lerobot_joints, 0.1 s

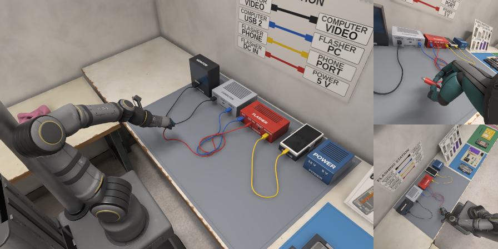R joints 35 -24 81 133 -29 35 127, 370 213 84, 32 30 -90, 68 -73 0, 1, tips 13 28 91, 16 44 92, 6 37 53. Torso joints 492. Base. Camera 82 -457 796, 35 62 -70, 81 -58 -11
{"j1.pos": 34.9, "j2.pos": -23.9, "j3.pos": 80.9, "j4.pos": 132.8, "j5.pos": -28.6, "j6.pos": 34.8, "j7.pos": 126.7, "grip.pos": 1, "thumb_x.pos": 13.4, "thumb_y.pos": 27.6, "thumb_z.pos": 90.7, "index_x.pos": 15.8, "index_y.pos": 44.3, "index_z.pos": 92.1, "middle_x.pos": 5.8, "middle_y.pos": 37.4, "middle_z.pos": 52.7, "t1.pos": 491.7, "forward.pos": 0.0, "left.pos": 0.0, "turn_left.pos": 0.0}

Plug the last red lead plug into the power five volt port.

{"j1.pos": 31.6, "j2.pos": -26.3, "j3.pos": 71.2, "j4.pos": 135.6, "j5.pos": -24.3, "j6.pos": 45.9, "j7.pos": 130.5, "grip.pos": 0, "thumb_x.pos": 16.6, "thumb_y.pos": 44.7, "thumb_z.pos": 80.8, "index_x.pos": 19.6, "index_y.pos": 27.6, "index_z.pos": 79.3, "middle_x.pos": 5.8, "middle_y.pos": 37.4, "middle_z.pos": 52.6, "t1.pos": 491.5, "forward.pos": 0.0, "left.pos": 0.0, "turn_left.pos": 0.0}
